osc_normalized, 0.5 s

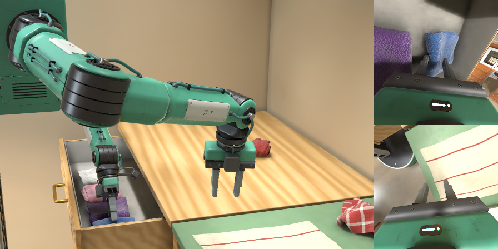R 470 -432 321, -2 17 -99, 98 -18 -5, 40. L 263 25 49, 0 -63 -78, 0 -78 63, 38. Base. Camera 75 -1536 846, 25 92 -30, 96 -26 0

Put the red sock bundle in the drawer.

[0.000, 0.000, 0.000, 0.000, 0.000, 0.000, 0.27, -0.005, 0.131, 0.087, -0.007, -0.003, 0.003, 0.32, 0.000, 0.000, 0.000]
